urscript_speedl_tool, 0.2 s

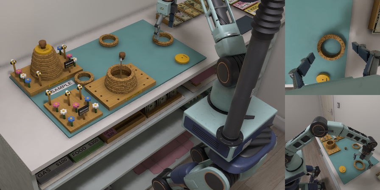R 157 963 1551, 0 100 0, 54 0 84, 130. Base. Camera 1021, 3 67 74, 100 -5 0

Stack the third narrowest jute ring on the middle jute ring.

speedl(in_tool([-0.001, -0.004, 0.010, 0.00, 0.00, 0.00]), a=5)
rq_move(15)
set_base([0.000, 0.000, 0.00])
